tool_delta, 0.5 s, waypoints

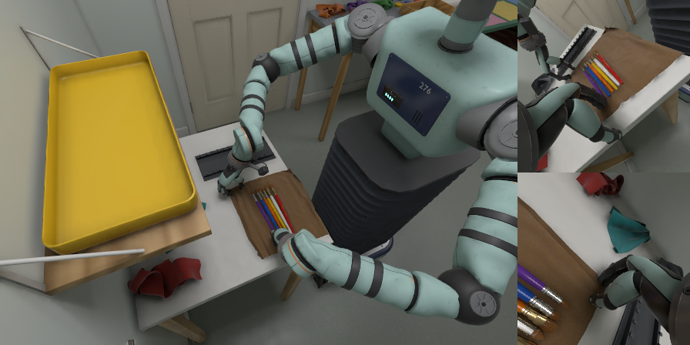R -55 692 443, 22 97 10, -89 24 -40, 24, tips 13 21 105, 18 58 105, 3 57 105. L 87 686 245, 6 99 -13, 41 -14 -90, 50, tips 12 -8 105, 18 -70 106, 4 -70 106. Base. Camera 709, 2 80 59, 100 -3 0

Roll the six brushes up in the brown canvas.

R500500502500500500502t500501499i499503501m500500500 L505514490500500500501t500500500i500500500m500500500
